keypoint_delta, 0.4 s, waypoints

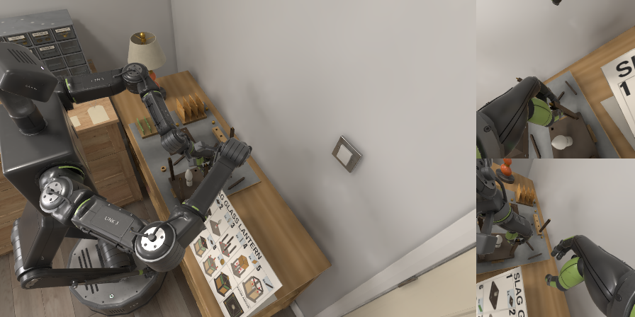R 41 787 593, -1 100 1, 18 -1 98, 41, tips 15 19 124, 24 75 126, 6 75 125, -10 41 66, -22 39 59. L -53 940 685, 6 100 -6, -84 2 -54, 1, tips 15 -35 124, 16 -57 126, 7 -43 65, -9 -40 58, -21 -38 54. Base. Camera 1130, 6 78 62, 100 -8 0

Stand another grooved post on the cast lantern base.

R500500500499501496501501505t500500500i500501500r500500500l501500499 L499506501504500503496500498t505474489i504526488m500500500r500500500l501500500 B500500500
